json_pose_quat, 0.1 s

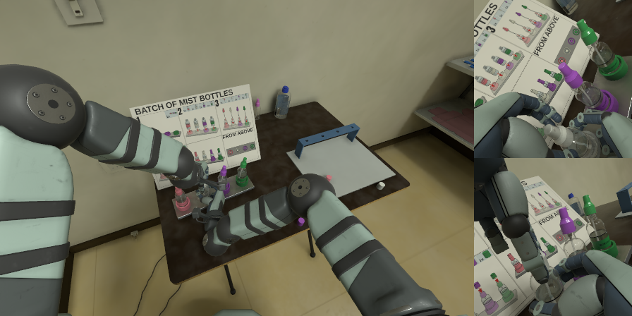R 532 117 56, 66 71 -25, 73 -68 0, 22, tips 15 21 105, 20 55 105, 4 57 105, -8 36 47. L 526 110 103, 1 1 -100, -100 1 -1, 36, tips 13 -15 105, 20 -64 105, 6 -64 105, -8 -34 55. Base. Head 0 48. Camera 133 1 661, 67 0 -75, 0 -100 0
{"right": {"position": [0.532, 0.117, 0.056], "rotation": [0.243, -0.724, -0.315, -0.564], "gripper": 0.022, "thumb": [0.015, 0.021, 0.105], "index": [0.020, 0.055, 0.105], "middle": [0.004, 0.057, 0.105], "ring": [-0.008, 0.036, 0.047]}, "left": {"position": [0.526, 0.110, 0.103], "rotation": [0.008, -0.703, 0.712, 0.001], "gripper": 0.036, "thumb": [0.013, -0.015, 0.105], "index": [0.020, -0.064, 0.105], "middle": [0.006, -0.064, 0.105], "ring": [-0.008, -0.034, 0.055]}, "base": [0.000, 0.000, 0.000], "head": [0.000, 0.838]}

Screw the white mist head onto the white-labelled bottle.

{"right": {"position": [0.531, 0.117, 0.055], "rotation": [0.244, -0.724, -0.315, -0.563], "gripper": 0.007, "thumb": [0.015, 0.047, 0.095], "index": [0.018, 0.044, 0.101], "middle": [0.005, 0.046, 0.101]}, "left": {"thumb": [0.012, -0.014, 0.105]}}
